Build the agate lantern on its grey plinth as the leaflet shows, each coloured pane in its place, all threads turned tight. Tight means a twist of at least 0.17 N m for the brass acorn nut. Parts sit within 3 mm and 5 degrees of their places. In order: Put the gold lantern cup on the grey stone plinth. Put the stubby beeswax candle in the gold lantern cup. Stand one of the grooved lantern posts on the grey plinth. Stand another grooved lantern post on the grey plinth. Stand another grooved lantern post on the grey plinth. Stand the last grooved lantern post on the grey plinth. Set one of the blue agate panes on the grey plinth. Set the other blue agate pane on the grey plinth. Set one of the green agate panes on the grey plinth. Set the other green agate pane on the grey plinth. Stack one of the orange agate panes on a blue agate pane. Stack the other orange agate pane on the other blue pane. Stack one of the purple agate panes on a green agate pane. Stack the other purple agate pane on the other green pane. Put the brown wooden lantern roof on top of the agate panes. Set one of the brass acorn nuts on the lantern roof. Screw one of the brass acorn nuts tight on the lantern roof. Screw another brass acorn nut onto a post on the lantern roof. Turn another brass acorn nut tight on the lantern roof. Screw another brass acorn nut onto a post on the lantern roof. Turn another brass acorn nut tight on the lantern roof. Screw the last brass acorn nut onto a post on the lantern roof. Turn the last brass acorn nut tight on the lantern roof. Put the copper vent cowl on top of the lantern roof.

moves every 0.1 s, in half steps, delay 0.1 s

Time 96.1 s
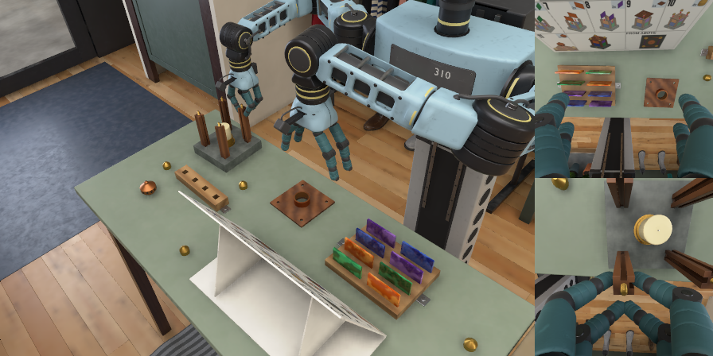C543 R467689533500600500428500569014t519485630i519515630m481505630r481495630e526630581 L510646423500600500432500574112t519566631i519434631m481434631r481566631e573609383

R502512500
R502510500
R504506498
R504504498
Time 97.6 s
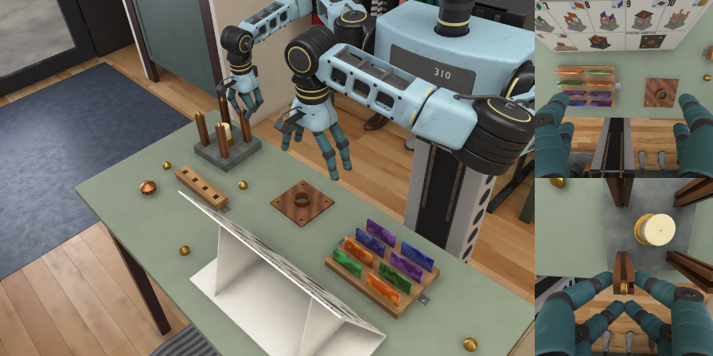C543 R467691533500600500428500569020t519481630i519518630m481508630r481492630e526629581 L510646423500600500432500574112t519566631i519434631m481434631r481566631e573609383

Rt500493500i500507500m500514500r500485500
Rt500498500i500504500m500512500r500488500
R502496500 Lt500494500i500506500m500506500r500494500
R502482500t500502501m500503501 L507500495t500488500i500512500m500512500r500488500
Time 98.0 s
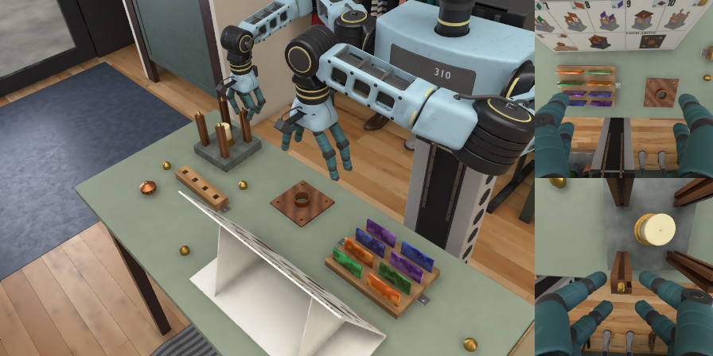C543 R467691533500600500428500569032t519476630i519524631m481522630r481478631e526629581 L510646423500600500432500574112t519565631i519435631m481435631r481565631e573609383

R502466498t500504501i500496501m500496501r500504501 L511502487t500488500i500512500m500512500r500488500e511492493
R504444496m500496501 L521504472t500489500i500511500m500511500r500489500
R505428488500502500500t500505500i500496500m500495500r500504500 L530506456t500489500i500511500m500511500r500489500
R510432459500512500500t500505500i500495500m500495500r500505500e470504493 L542510439t500489500i500511500m500511500r500489500
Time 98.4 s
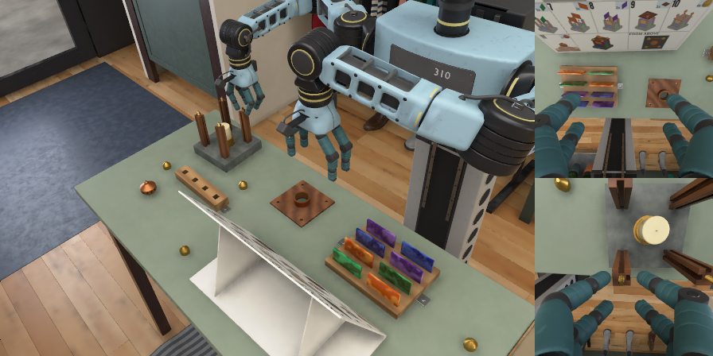C543 R467685532500600500428500569026t519479631i519521631m481520631r481480631e526629581 L512647421500600500432500574088t519552631i519447631m481447631r481553631e575609382

R515448423500524500500t500502499i500496499m500496499r500504499e445506485 L551514426t500489500i500511500m500511500r500489500
R522472384500538500500t500506498i500489497m500489497r500511497 L556516415t500489500i500511500m500511500r500489500
R533488356500548500500t500503499i500496499m500496499r500504499 L560518407t500489500i500511500m500511500r500489500
R542502341500556500500t500507498i500490496m500490496r500510496 L563518403t500488500i500511500m500511500r500489500
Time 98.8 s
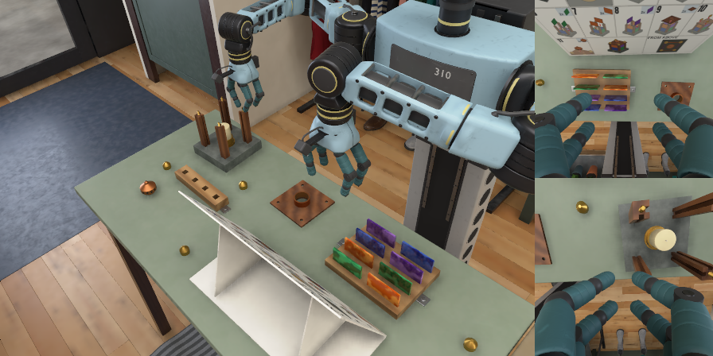C543 R469678520500600500439500579013t519484630i519514630m481513630r481487630e519630580 L519649409500600500432500574062t519538631i519460631m481460631r481540631e583611374

R553512334500560500500t500499500i500500501m500500501r500500501 L565518403t500489500i500512500m500512500r500488500
R561518335498560500500t500498502i500503502m500505502r500495502 L565518403t500495500i500510500m500510500r500489500
R571524336498560500500t500497502 L565518403t500496500i500506500m500506500r500494500
R578528340498562500500 L565518403t500497499i500503499m500503499r500497499
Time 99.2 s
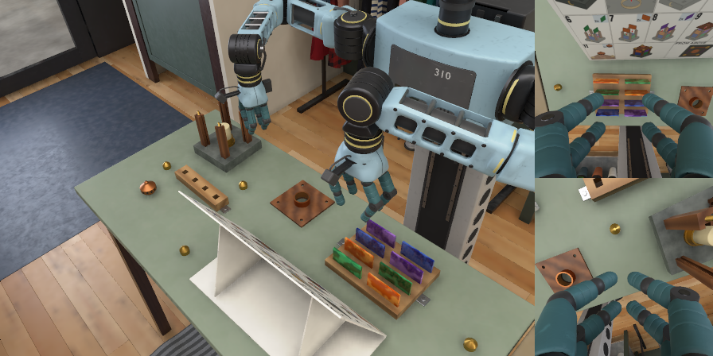C543 R477680493500600501467499594012t519485631i519513630m481512630r481488630e499629569 L529652393500600500432500574039t519527631i519472632m481472632r481528632e596614365

R584530343498562500500e390516356 L565518403t500492498i500510497m500510497r500490497e556516481
R592532350496562500500m500501500r500499500e406516343 L565518403t500499500i500502500m500502500r500499500e578518481
R599532354496562500500 L565518403
R607534361498562500500 L565518405i500497501m500497501r500503501
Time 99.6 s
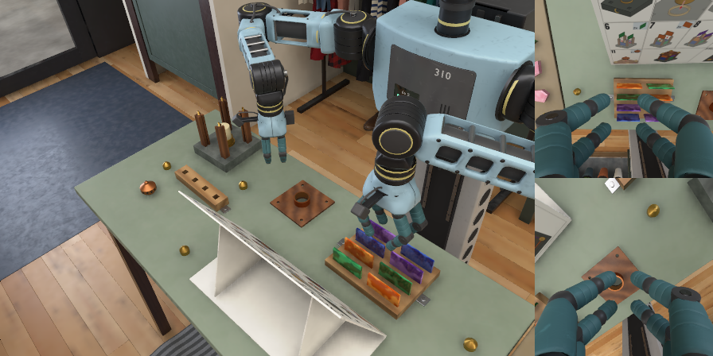C543 R490685468500600501501499600014t519485631i519515631m481515631r481484631e480632547 L539655378500600500432500574029t519522631i519477630m481477630r481522630e609618361

R614536366498562500500 L565518405
R620538370498562500500 L565518403t500501500
R627538377498562500500 L563518405
R633538383496560500500 L562518407
